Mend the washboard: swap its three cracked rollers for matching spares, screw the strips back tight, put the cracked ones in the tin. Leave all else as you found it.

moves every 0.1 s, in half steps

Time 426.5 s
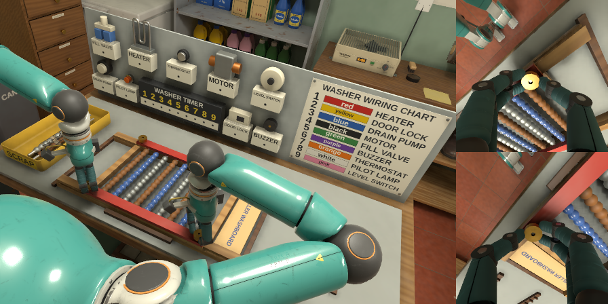C540 R500663363500600500475500597019t500482645i512518647m488517646e562613323 L425663398500600500470500595018t500517645i512482647m488482646e356591422

R499500501500620500500e502484496 L501500499501620501500
R499500501501620501500 L500500500501620501500
R499500501503620500500 L500500500500620500500
R500500500500620500500t500510496 L500500500500620500500
R500500503500620500500t500509497i500492498m500496499 L500500500501620501500t500490496i500509497m500506498e501510504
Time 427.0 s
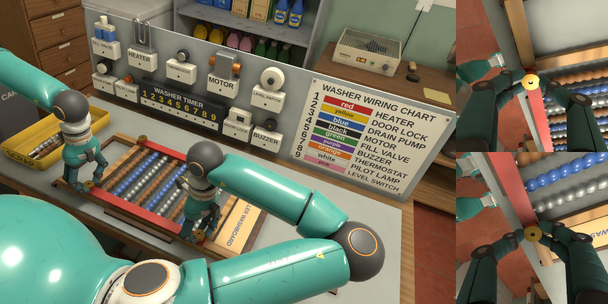C540 R500663363500600500575500566018t500482645i512518646m488516646e562611323 L426663398500600500571500570018t500518645i512483647m488483646e356595424

R500500503500622500500e497484497 L500500500501620501500
R501500501500622500500t500510496m500495498 L500500500501622501500t500489496i500510497
R501500501500620500500t500512496i500490497m500494498 L500500500500622500500t500488495m500507498
R501500501501620499500t500513495m500493498 L499500501500620500500t500487495i500511496e499508501
R501500501501622499500 L499500501500620500500
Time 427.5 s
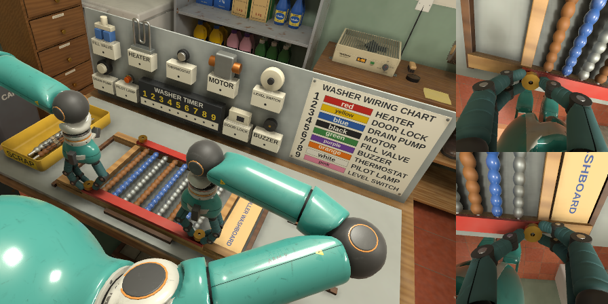C540 R500663364500600500593500462018t500482645i512517647m488516646e562608322 L426663397500600500594500467017t500518645i512483647m488483646e357598425

R501500501500620500500 L499500501503620500500
R503500503500620500500e499486496 L499500501503620500500
R503500500500620500500 L499500501501620501500
R503500500501620499500t500511496i500491497m500494498 L499500501500622500500e496508501
R503500500500622500500t500513495i500490496m500493497 L500500503500622500500
